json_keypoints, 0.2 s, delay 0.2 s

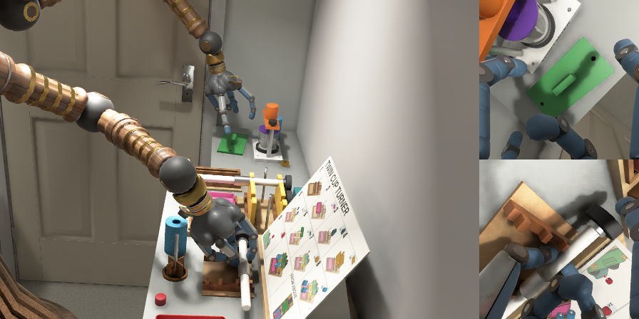R 745 -245 38, 58 9 -81, 81 0 59, 14, tips 0 -17 179, 109 0 179, 0 17 178, 26 0 113. L 730 514 98, 34 -6 -94, -16 -99 0, 192, tips 0 107 179, 72 0 179, 0 -104 179, 26 0 114. Base. Camera 627 -1335 826, 7 90 -43, 100 -3 9
{"right": {"points": [674.6, -255.2, 134.6, 730.6, -244.6, 27.6, 758.5, -244.7, 47.7], "thumb": [0.0, -16.9, 178.5], "index": [109.5, 0.0, 179.0], "middle": [0.0, 17.1, 178.3], "ring": [25.7, 0.0, 113.2]}, "left": {"points": [688.9, 521.0, 210.5, 712.1, 409.6, 97.9, 746.9, 618.7, 97.7], "thumb": [0.0, 107.2, 178.8], "index": [72.1, 0.0, 179.1], "middle": [-0.2, -104.4, 179.4], "ring": [25.8, 0.0, 113.7]}, "base": [0.0, 0.0, 0.000]}

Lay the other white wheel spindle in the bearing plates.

{"right": {"points": [676.8, -253.0, 163.2, 736.8, -242.6, 59.4, 753.3, -243.3, 70.7], "thumb": [0.0, -5.8, 172.5], "index": [109.4, 0.0, 179.0], "middle": [0.1, 4.3, 171.4], "ring": [25.6, 0.0, 113.1]}, "left": {"points": [688.9, 521.0, 210.6, 712.1, 409.5, 98.0, 746.9, 618.8, 97.8], "thumb": [0.0, 107.9, 178.7], "index": [72.9, 0.0, 179.5], "middle": [-0.2, -104.4, 179.3], "ring": [25.9, 0.0, 113.8]}, "base": [0.0, 0.2, 0.000]}
